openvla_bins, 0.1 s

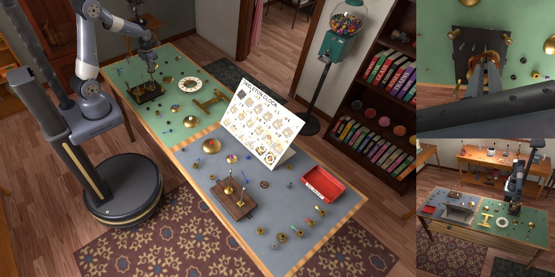R -356 -436 1564, 0 65 76, 86 38 -33, 11. Base. Camera 1099, -1 -64 -77

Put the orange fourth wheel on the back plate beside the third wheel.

128 134 134 128 128 128 17 128 128 128
